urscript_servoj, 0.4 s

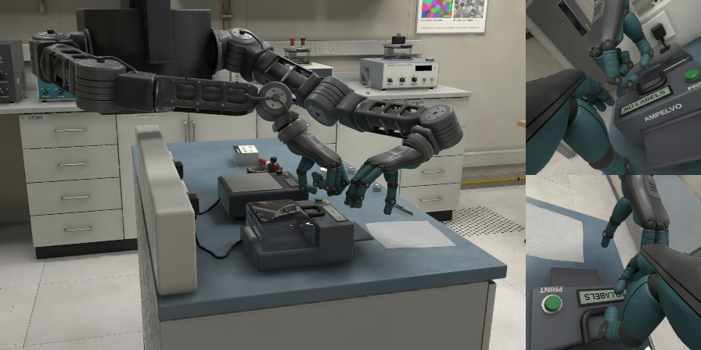R joints 83 -4 -93 64 64 -53 35, 585 198 119, 1 -1 -100, 75 66 0, 11, tips 18 29 106, 17 65 108, 6 44 74, -10 40 66. L joints 62 27 -31 36 96 -95 -90, 653 272 113, 1 -33 -94, -2 94 -33, 87, tips 15 4 124, 21 -98 126, 4 -98 125, -12 -98 122. Torso joints 413. Base. Camera 1574 -416 494, -87 42 -27, 43 90 0
servoj([1.4541, -0.0686, -1.6196, 1.1244, 1.1165, -0.9296, 0.6054]) # right
rq_move(227) # right
set_thumb([0.018, 0.029, 0.106]) # right
set_index([0.017, 0.065, 0.108]) # right
set_middle([0.006, 0.044, 0.074]) # right
set_ring([-0.010, 0.040, 0.066]) # right
servoj([1.0856, 0.4683, -0.5365, 0.6223, 1.6720, -1.6562, -1.5777]) # left
rq_move(25) # left
set_thumb([0.015, 0.004, 0.124]) # left
set_index([0.021, -0.098, 0.126]) # left
set_middle([0.004, -0.098, 0.125]) # left
set_ring([-0.012, -0.098, 0.122]) # left
set_torso([0.413])
set_base([0.000, 0.000, 0.0000])

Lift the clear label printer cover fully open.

servoj([1.4052, -0.0668, -1.6316, 1.1174, 1.0705, -0.9014, 0.6153]) # right
rq_move(226) # right
set_thumb([0.018, 0.028, 0.106]) # right
set_index([0.018, 0.065, 0.107]) # right
set_ring([-0.010, 0.040, 0.065]) # right
servoj([1.0204, 0.4620, -0.5289, 0.6623, 1.6675, -1.6163, -1.5878]) # left
rq_move(24) # left
set_middle([0.004, -0.097, 0.125]) # left
set_base([0.000, 0.000, -0.0003])
